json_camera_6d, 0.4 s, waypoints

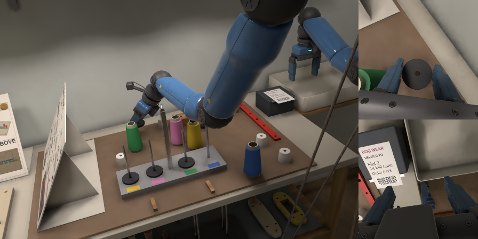R 495 -179 1262, 10 86 50, 95 -24 21, 94. L -167 2 1233, -48 60 65, 40 -50 76, 54. Base. Camera 694, -10 -86 -51
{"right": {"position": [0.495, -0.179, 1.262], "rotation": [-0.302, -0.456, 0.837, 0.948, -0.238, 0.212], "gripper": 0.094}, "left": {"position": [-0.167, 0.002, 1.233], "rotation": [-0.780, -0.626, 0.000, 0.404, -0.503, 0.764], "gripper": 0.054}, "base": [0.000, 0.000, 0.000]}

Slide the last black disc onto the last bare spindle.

{"right": {"position": [0.495, -0.179, 1.262], "rotation": [-0.302, -0.457, 0.837, 0.948, -0.237, 0.213], "gripper": 0.094}, "left": {"position": [-0.073, -0.028, 1.126], "rotation": [-0.782, -0.623, -0.006, 0.390, -0.497, 0.775], "gripper": 0.045}, "base": [0.000, 0.000, 0.000]}
